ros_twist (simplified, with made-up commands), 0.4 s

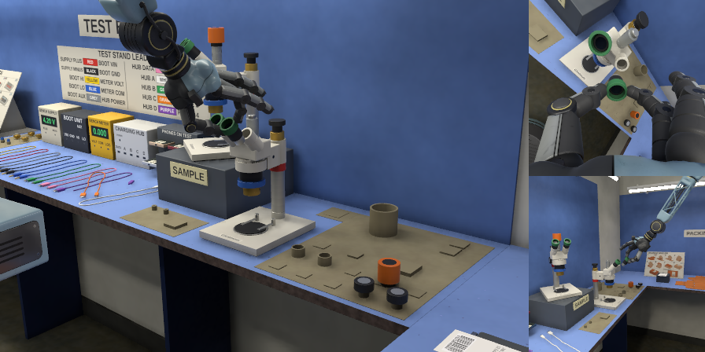R 719 -8 320, 69 -8 -72, 47 -70 53, 30, tips 0 -28 175, 30 94 176, 0 25 178, -30 95 176. Base. Camera -322 -855 599, 78 56 -29, 58 -82 -2

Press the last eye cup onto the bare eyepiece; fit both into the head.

twist: {linear: {x: 0.036, y: 0.018, z: 0.031}, angular: {x: -0.01, y: -0.12, z: 0.02}}
gripper: {position: 0.014}
thumb: {thumb_x: 0.000, thumb_y: 0.000, thumb_z: 0.000}
index: {index_x: 0.000, index_y: 0.000, index_z: 0.000}
middle: {middle_x: 0.000, middle_y: 0.000, middle_z: 0.000}
ring: {ring_x: 0.000, ring_y: 0.000, ring_z: 0.000}
cmd_vel: {linear: {x: 0.000, y: 0.000}, angular: {z: 0.000}}
